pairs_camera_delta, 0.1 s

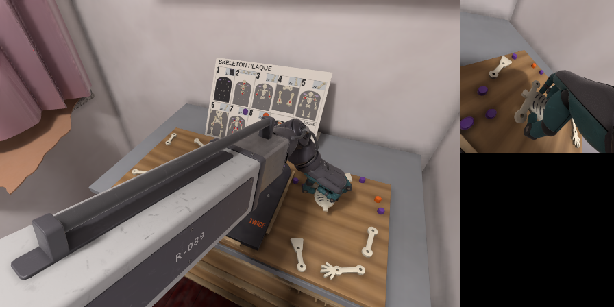R 257 114 695, 6 75 66, 97 10 -20, 25, tips 16 17 107, 16 80 107, 7 33 77, -8 30 70, -17 31 62. Base. Camera 1382, -6 -75 -66

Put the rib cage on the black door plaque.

position x=-47 y=-21 z=+24 rotation rx=+0.2 ry=+2.5 rz=+2.2 grip=-15 thumb thumb_x=+0 thumb_y=+3 thumb_z=-1 index index_x=+0 index_y=-4 index_z=-1 middle middle_x=+0 middle_y=+0 middle_z=+0 ring ring_x=+0 ring_y=+0 ring_z=-1 little little_x=+1 little_y=+0 little_z=+0
